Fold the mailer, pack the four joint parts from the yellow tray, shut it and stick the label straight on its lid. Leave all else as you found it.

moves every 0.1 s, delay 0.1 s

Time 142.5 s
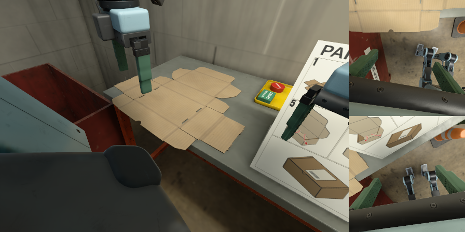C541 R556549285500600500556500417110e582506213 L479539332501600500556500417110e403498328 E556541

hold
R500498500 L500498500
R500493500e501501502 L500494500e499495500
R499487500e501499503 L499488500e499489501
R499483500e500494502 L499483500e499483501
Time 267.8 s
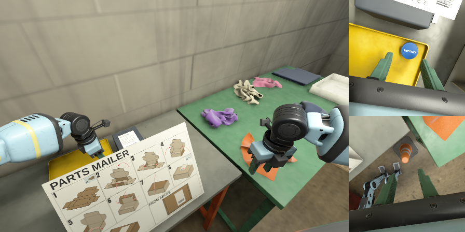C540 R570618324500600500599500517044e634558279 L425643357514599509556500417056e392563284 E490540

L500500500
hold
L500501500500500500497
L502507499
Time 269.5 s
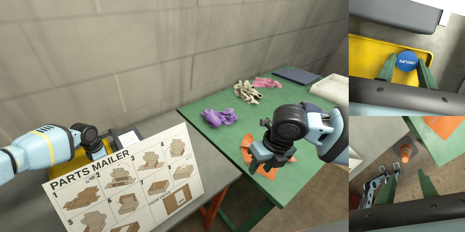C540 R570618324500600500599500517044e634558280 L427655357515599509554500416041e397570284 E490540

L490473493500496500500
L479467485499491501500
L466468476498484501500
L457473468496478500500
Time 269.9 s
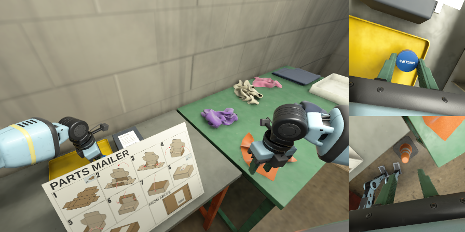C540 R570618324500600500599500517044e634558280 L421644353513599510562500421041e389563281 E490540

L453482463496473500500e461482464
L452490461495469501500e466485463
L451496459495466501500e470489461
L453498457495464501500
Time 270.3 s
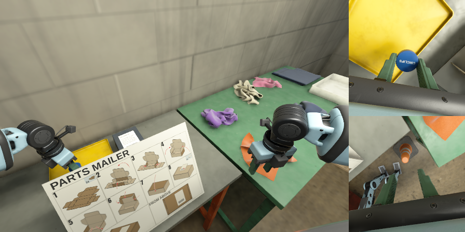C540 R570618324500600500599500517044e634558279 L401637337508599508589497454041e372555266 E490540

L466498454495465501500
L482500448495466501500
L498499443495467501500
L511499439496469501500
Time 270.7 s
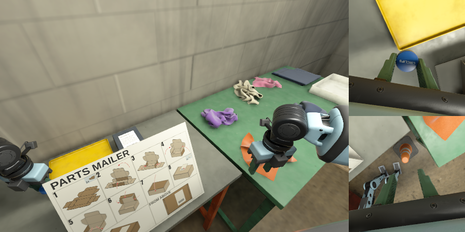C540 R570618324500600500599500517044e634558280 L388636316503600505600497504041e362553249 E490540

L518499437496472501500e489496461
L521499439496477500500e491496463
L524499441497484500500e493498464
L523499441498491500500
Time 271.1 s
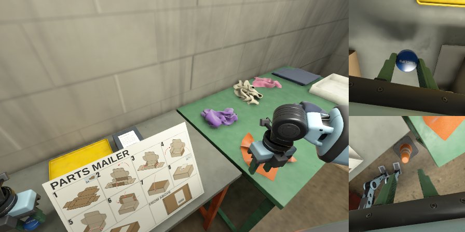C540 R570618324500600500599500517044e634558280 L396636289500600501591499541041e357551231 E490540

L512495444499495500500
L497493446499497499500
L478490451499498498500
L462488457
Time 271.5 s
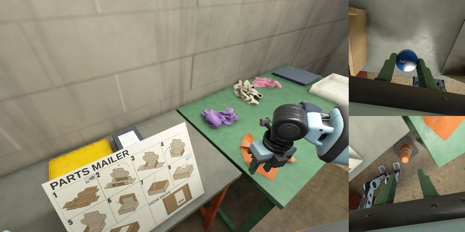C540 R570618324500600500599500517044e634558280 L398633265501600500588499547041e355550211 E490540

L452490464500500501500e519493430
L446494471503500503500
L442499478505500503500
L438501482505500504500e518494467
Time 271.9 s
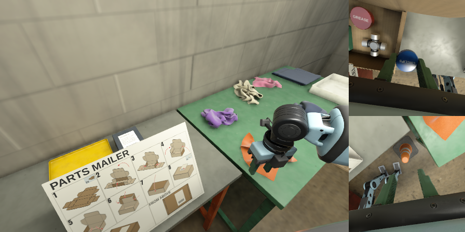C540 R570618324500600500599500517044e634558279 L377630251500600502588499548041e363546181 E490540

L437502484505500504500e514498477
L437503484505500503500e511500482
L437503484505500503500e507501489
L441503485505500503500e504502494
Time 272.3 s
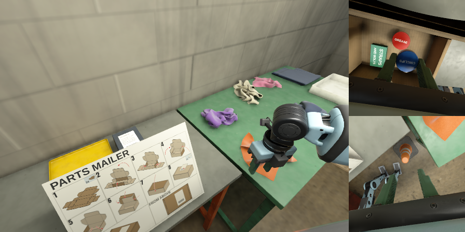C540 R570618324500600500599500517044e634558280 L349631243496599510588499548041e369545170 E490540

L453501489504500503500e501503499
L469501492e500503500
L485500497501500502500
L495500499
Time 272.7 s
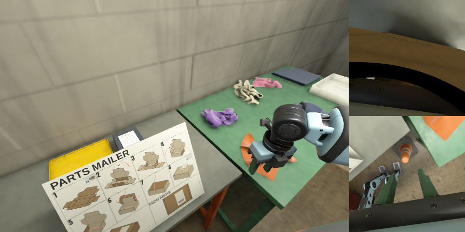C540 R570618324500600500599500517044e634558280 L332631239493599515588499548041e370546169 E490540

hold
hold
L500516500
L500534501
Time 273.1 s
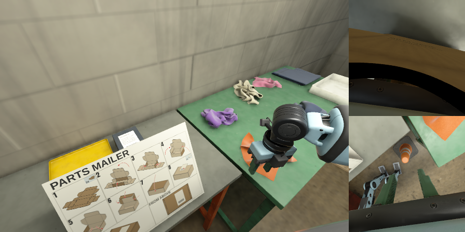C540 R570618324500600500599500517044e634558280 L331632239492599515588500548041e370546169 E490540

L500547501
L500550500e487510522
L500538500
L500522500500500500511
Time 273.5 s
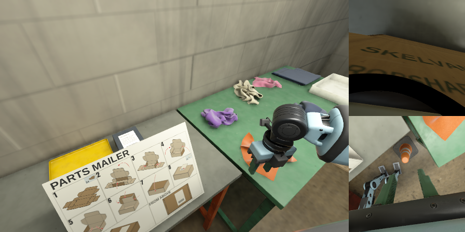C540 R570618324500600500599500517044e634558280 L331652239492599515588500547041e365549177 E490540

L500509499
hold
L500500500
L500499500
L500490500
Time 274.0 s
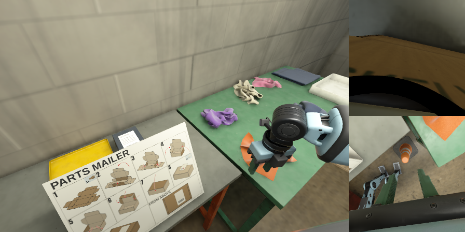C540 R570618324500600500599500517044e634558280 L331655239492599515588500547052e363550180 E490540

L501479500
L502461500500501500500
L504448497499504500497e516492473
L514449487496513499500e519490471
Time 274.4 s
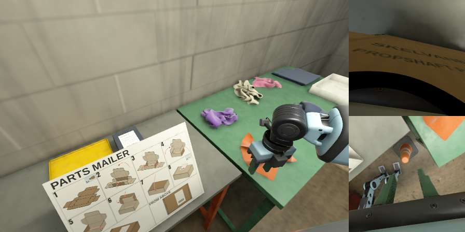C540 R570618324500600500599500517044e634558280 L332643239492599515589500546052e366548175 E490540

L524459479493521499497e520487472
L526472478493522499500
L522484482494519499500
L512493490496511499500
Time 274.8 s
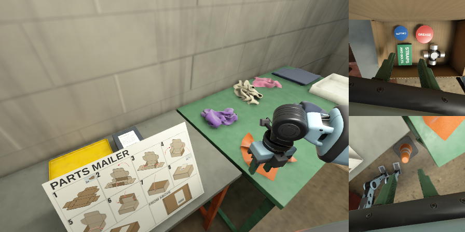C540 R570618324500600500599500517044e634558280 L341627231496600508598502521046e374543164 E490540

L504499496
hold
hold
hold
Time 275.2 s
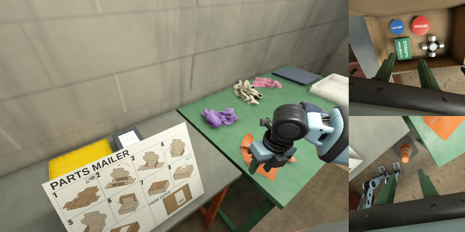C540 R570618324500600500599500517044e634558280 L343626229497600505599502515046e375541162 E490540

B499502501
B498505502
B496508504
B494511506
B493514508
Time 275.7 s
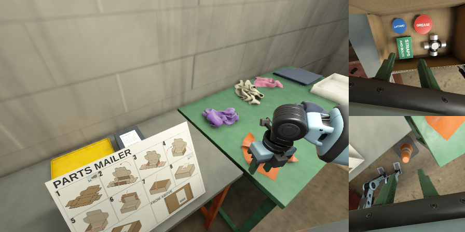C540 R570618324500600500599500517044e634558279 L343626229497600505599502515046e375541162 E490540

B492517510
B490520511
B489523513
B487525514
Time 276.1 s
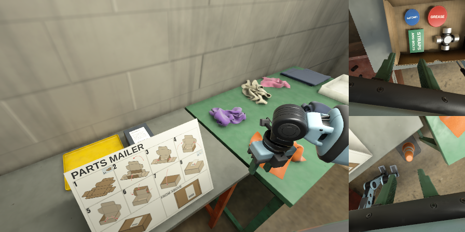C540 R570618324500600500599500517044e634558279 L343626229497600505599502515046e375541162 E490540

B486528516
B485530517
B484532518
B483534518
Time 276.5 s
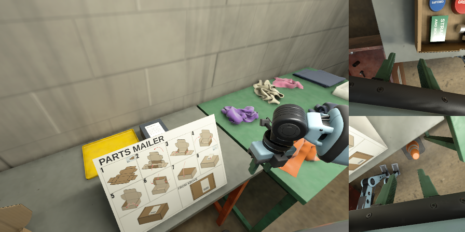C540 R570618324500600500599500517044e633558280 L343626229497600505599502515046e375541162 E490540

B482536519
B481537521
B481537522
B481538522
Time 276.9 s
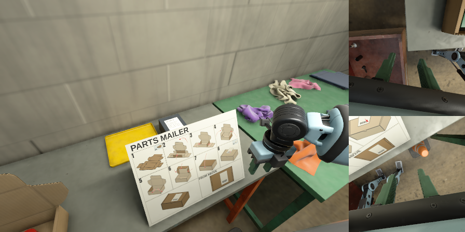C540 R570618324500600500599500517044e634558280 L343626229497600505599502515046e375541162 E490540

B480539521
B480540522
B480540522
B480539522
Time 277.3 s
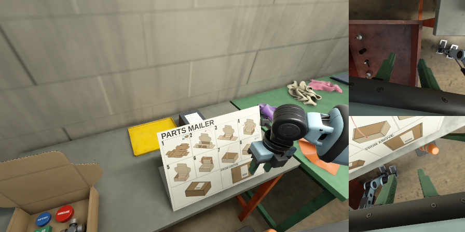C540 R570618324500600500599500517044e634558279 L343626229497600505599502515046e375541162 E490540

B480538521
B481537521
B481536521
B482536520
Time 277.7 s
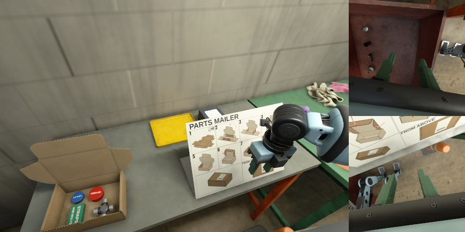C540 R570618324500600500599500517044e634558280 L343626229497600505599502515046e375541162 E490540

B483535519
B484532518
B485530517
B486528515
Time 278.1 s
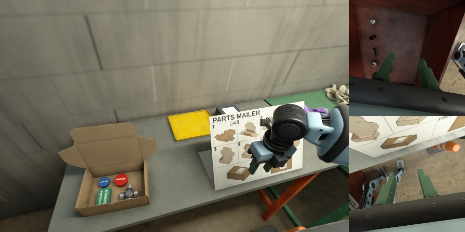C540 R570618324500600500599500517044e634558280 L343627229497600505599502515046e376541162 E490540

B487526514
B488523513
B490520512
B492517510
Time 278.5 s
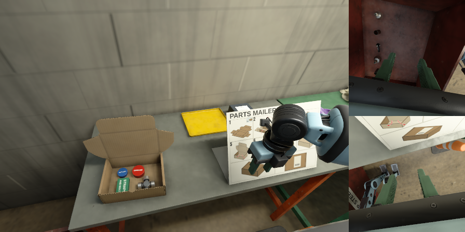C540 R570618324500600500599500517044e634558280 L343627229497600506599502515046e375541162 E490540

B493514508
B494512506
B496509504
B498505503
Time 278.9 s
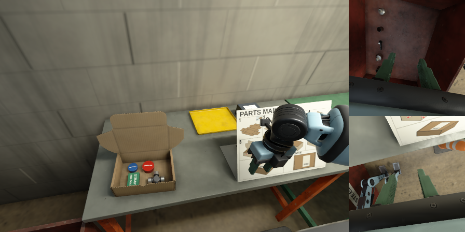C540 R570618324500600500599500517044e634558280 L343626229497600505599502515046e375541162 E490540

hold
hold
hold
hold
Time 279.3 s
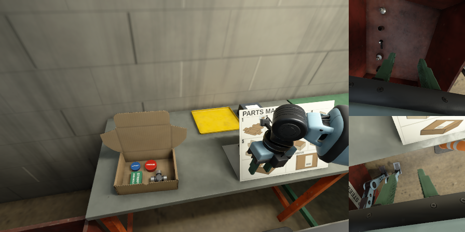C540 R570618324500600500599500517044e634558279 L343626229497600505599502515046e375541162 E490540

hold
R492498502501498501500 L506499509501503499500
R483495504501495501500 L515496521502508498500
R470491508502491502500 L524494536504513497500
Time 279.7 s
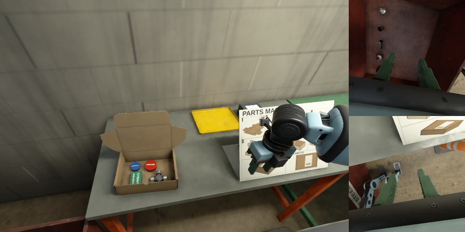C540 R569618324499600501598501518044e633558280 L344626231498600506599501513046e375541163 E490540

R459487511504488504500 L532493547505517495500e484507520
R452485512504486505500 L535493553506520495500e481510526
R450484512504485504500 L536492553506521495500e480509531
R450484513505484504500 L537492554506522494500e479507536
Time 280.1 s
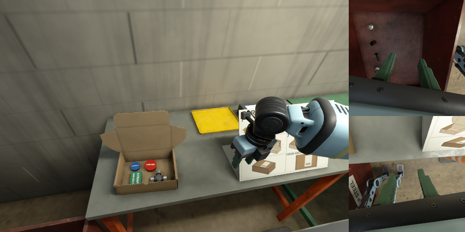C540 R553613328494600505594504534044e625561291 L356624249506599512599495489046e368544171 E490540

R450484513505484505500 L537491554506522494500e480508540
R449484513505484505500 L537491554507522494500e481505545
R449485512504485505500 L537492554507523494500e483504549
R449483513505485505500 L536491554507523494500
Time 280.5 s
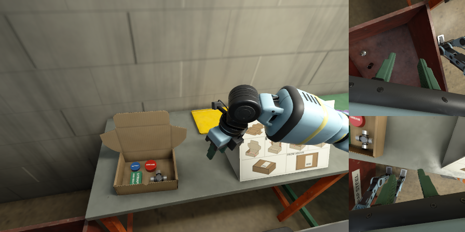C540 R531606334486599509583507556044e611563303 L373620272519597517590490457046e360547188 E490540

R450487512504484505500 L536494552506523494500
R453481513505482506500 L537490554507523494500
R459481513505480507500e475493512 L537491554507522494500
R468480514506477510500 L536492554507522494500
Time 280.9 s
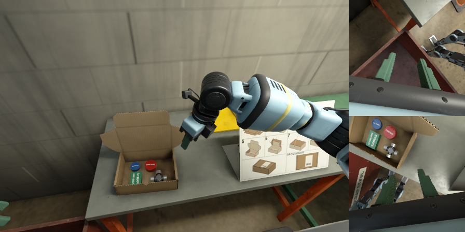C540 R510598339476597511566508575044e596562312 L389616296534593517568488428046e355548213 E490540

R474477514506473512500 L536492554507522494500e508501562
R478477515506470513500 L537492554507521494500e513501562
R479475516506469513500 L537491554507521495500e519503562
R481478518505471513500 L536493554506520495500e525506562
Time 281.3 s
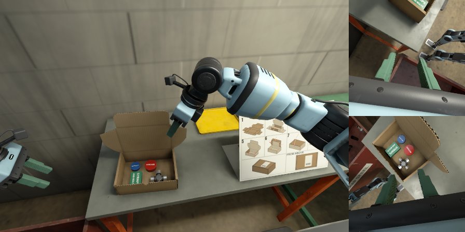C540 R497589345458591506531508595044e590560315 L405613319547588512540491409046e358549240 E490540

R482480522505474512500 L535493555505518495500e531507561
R486489528504482508500 L530496556504513496500e536507559
R490496533503490504500 L525499556503508498500
R494501528502496502500 L517500546
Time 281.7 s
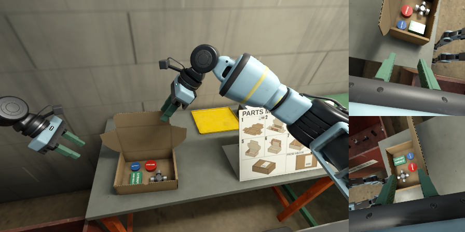C540 R490581355444583493494504600044e582560317 L420610343555583504514496401046e372552266 E490540

R498504519 L510501532
R500504509 L503501515
hold
L499500500501500500500
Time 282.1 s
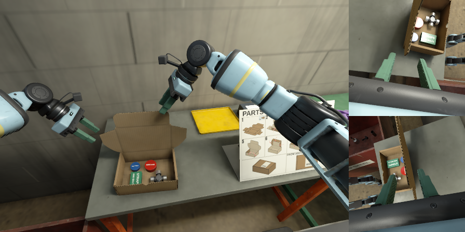C540 R488582363443582492490503599044e575559319 L425610357556583503511497401046e384554279 E490540

R500500500
hold
hold
hold
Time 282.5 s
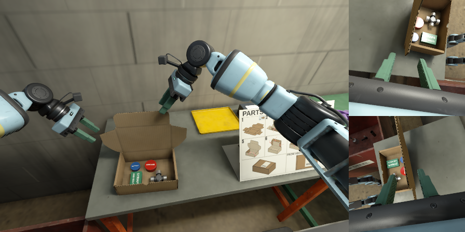C540 R488582364443582493490502599044e576559319 L425610357556583504511498401046e384554279 E490540

hold
R500499499
hold
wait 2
R496506499500500500497 L503504501500500500496
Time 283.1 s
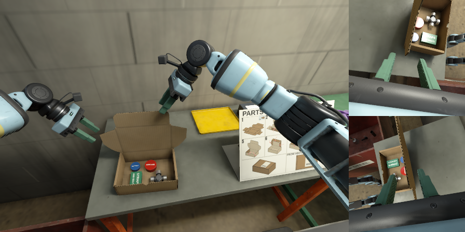C540 R488582363443582493490502600044e576559319 L425610357556583504511498401046e384554279 E490540

R491513498500500500493 L507508501500501500491
R485521496 L513514502
R482524495501500500500 L515516503501501500497
R484522495 L513515502
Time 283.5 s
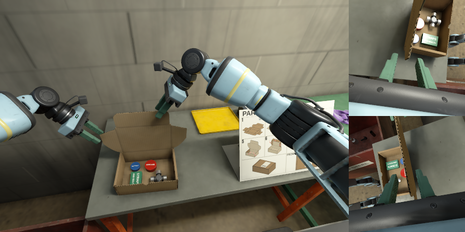C540 R484588362443582493490502599037e574561319 L429614358556583504510498400034e386556280 E490540

R488516497501500500464 L510511501501501500466
R493508498 L505505501
hold
hold
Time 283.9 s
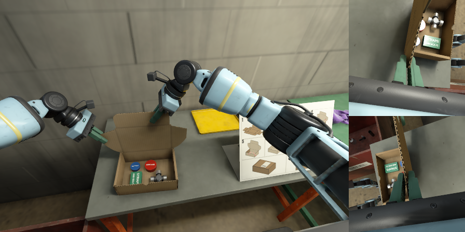C540 R479594361443582494490501600004e570565318 L433618358556583504508499400003e388558281 E490540

hold
hold
R500500499502499500500
R501501497510499501500
R501501494521499502500e526504495
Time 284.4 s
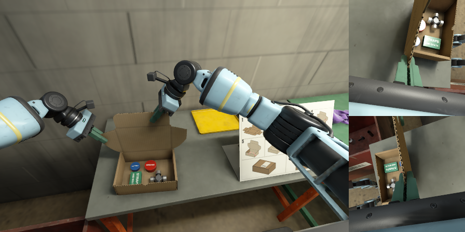C540 R479594361443582495491500600003e571565318 L433618358556583504508499400003e388558281 E490540

R502503493530499503500 L500500501499499500500
R502505492536499503500 L500500502498499500500
R502506493536499504500e530511489 L499500501497500500500
R501508494533498503500 L499500501497500500500
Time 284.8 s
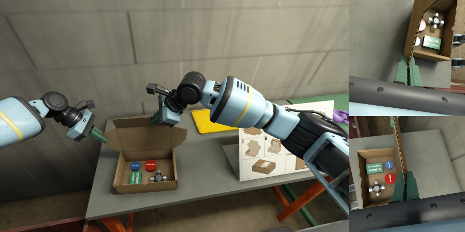C540 R480595359440575529492459591003e583569315 L433618359556583504508499400003e388559282 E490540

R501509495532498503500 L499500501497499500500
R501510496531498503500e512537481 L499500501497499500500
R500510496531498503500e507550473 L499500501497499500500
R500511497531498503500e502558464 L499500501497500500500
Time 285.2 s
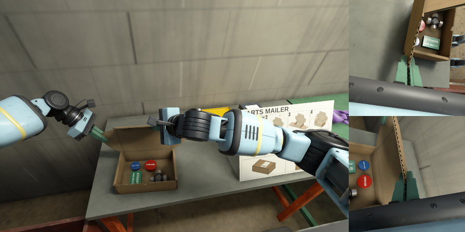C540 R480597357437549561495420560003e590579309 L433618359557582502508496400003e390559283 E490540

R499511498531498504500e497562455 L499500501497500500500
R499511499532498504500e491563446 L499500501496499500500
R499511499530498503500e484558441 L499500501
R499509499526498502500e475549441
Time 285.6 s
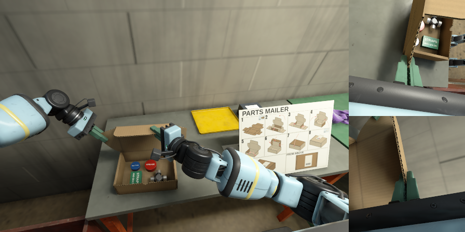C540 R480600356435511576500401515003e588605290 L433618360557582500508494401003e392559284 E490540

R498507499523499502500e463542440
R499507499521499502500
R499507499518499502500
R499506499510499501511
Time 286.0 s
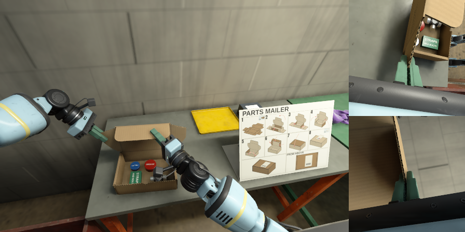C540 R480603356435482574502402478003e573624265 L432618360557582499509493401003e392559285 E490540

R499502498498500501500
R501499499488501500500
R502497499482501499516e561468562
R504497499477500497500e554456568 L501500499500501500500
